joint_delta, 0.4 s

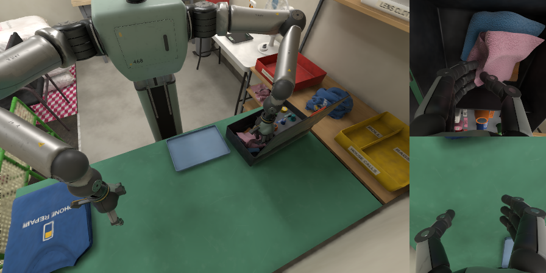R joints 101 43 -118 97 -69 5 -37, 539 -273 128, -1 0 -100, -100 0 1, 88, tips 0 -54 145, 23 51 147, 0 52 147, -23 52 147. L joints 93 71 -120 111 -64 -9 136, 419 405 59, 1 0 -100, -99 -16 -1, 6, tips 0 13 144, 23 -7 146, 0 -11 147, -23 -10 146. Torso joints 767. Base. Camera 828 -50 820, -55 21 -81, 36 93 0

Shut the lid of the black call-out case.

Rt500500500i500500500m500500500r500500500 L497509501508513477500521t500511501i500487500m500489500r500489500 B500500500
